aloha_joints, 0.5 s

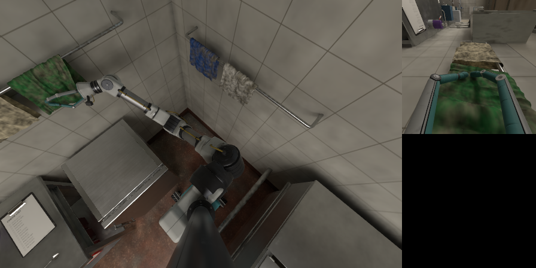R joints 59 0 -20 73 79 -55 -12, 805 164 534, 38 92 0, 46 -20 87, 6, tips 0 -9 200, 9 5 200, -9 5 200. Torso joints 525. Base. Camera 17 -44 1173, 25 -26 -93, -71 -70 0
[1.022, 0.007, -0.346, 1.267, 1.380, -0.955, -0.214, 0.04, 0.000, -0.009, 0.200, 0.009, 0.005, 0.200, -0.009, 0.005, 0.200, 0.525, 0.000, 0.000, 0.000]

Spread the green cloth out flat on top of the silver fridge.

[1.022, 0.007, -0.346, 1.267, 1.380, -0.955, -0.214, 0.00, 0.000, 0.001, 0.199, 0.000, 0.001, 0.199, -0.001, 0.000, 0.199, 0.525, 0.000, 0.000, 0.000]
